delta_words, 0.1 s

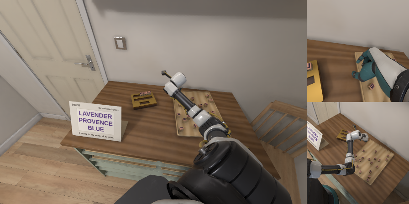R 141 528 671, -25 95 17, 53 -1 85, 19, tips 15 23 124, 15 70 126, 7 44 74, -10 40 66, -22 39 59. Base. Head -40 42. Camera 1470, 1 69 72, 100 -1 0

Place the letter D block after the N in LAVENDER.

R right 62 down 3 near 6 tipnear 1 cw 13 close 1t500500500i500500500m500500500r500500499l501499501 B500500500 E501500
